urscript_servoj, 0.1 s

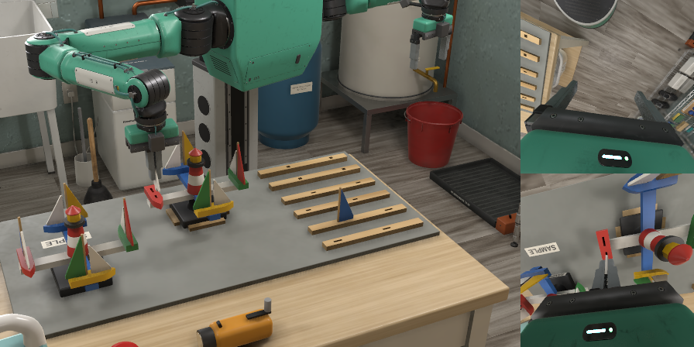R joints 83 97 -79 110 92 -93 28, 407 -585 992, 0 1 -100, 26 97 1, 3. L joints 105 58 -87 120 -75 100 -116, 470 260 1095, 0 1 -100, 0 100 1, 110. Torso joints 614. Base. Camera 1748 -1350 1833, -68 55 -48, 62 78 1
servoj([1.4474, 1.6993, -1.3869, 1.9237, 1.6143, -1.6163, 0.4878]) # right
rq_move(248) # right
servoj([1.8390, 1.0120, -1.5146, 2.1002, -1.3041, 1.7464, -2.0265]) # left
rq_move(0) # left
set_torso([0.614])
set_base([0.000, 0.000, 0.0000])

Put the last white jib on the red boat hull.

servoj([1.4408, 1.7033, -1.3926, 1.9229, 1.6108, -1.6055, 0.4751]) # right
rq_move(255) # right
set_base([0.000, 0.000, -0.0001])
